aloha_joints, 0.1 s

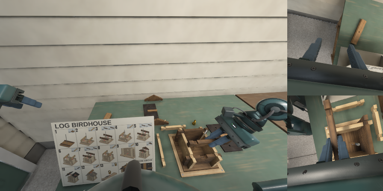R joints 103 101 -110 132 -69 71 -63, 278 -291 209, 1 51 -86, 100 -1 0, 14. L joints 105 91 -88 117 -94 80 26, 427 423 328, 47 -1 -88, -2 -100 0, 63. Torso joints 500. Base. Head -5 38. Camera 115 -8 590, 78 -7 -62, -9 -100 0
[1.838, 1.585, -1.539, 2.042, -1.647, 1.400, 0.449, 0.57, 1.805, 1.763, -1.922, 2.304, -1.212, 1.242, -1.103, 0.12, 0.500, 0.000, 0.000, 0.000, -0.088, 0.664]

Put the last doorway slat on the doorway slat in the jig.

[1.840, 1.585, -1.538, 2.041, -1.646, 1.402, 0.449, 0.57, 1.712, 1.781, -2.011, 2.267, -1.289, 1.134, -1.217, 0.00, 0.499, 0.000, 0.000, 0.000, -0.088, 0.664]
